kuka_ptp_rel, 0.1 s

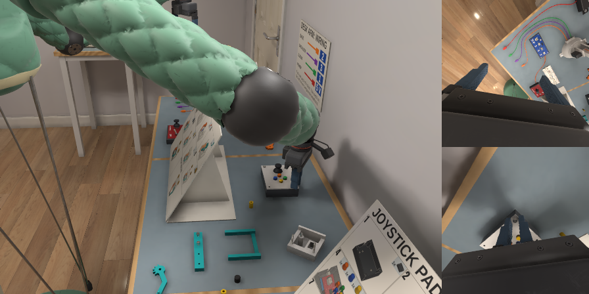R joints 36 64 -65 92 -114 66 -80, 664 -536 845, 0 0 -100, -95 -30 0, 15. L joints 45 18 -24 82 32 -116 22, 906 236 1119, 2 1 -100, 0 -100 -1, 110. Torso joints 934. Base. Camera -167 -1056 1503, 61 62 -49, 71 -70 0

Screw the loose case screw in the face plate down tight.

R: PTP_REL {A1 0.74, A2 0.08, A3 -0.99, A4 0.00, A5 0.18, A6 -0.21, A7 -11.18}
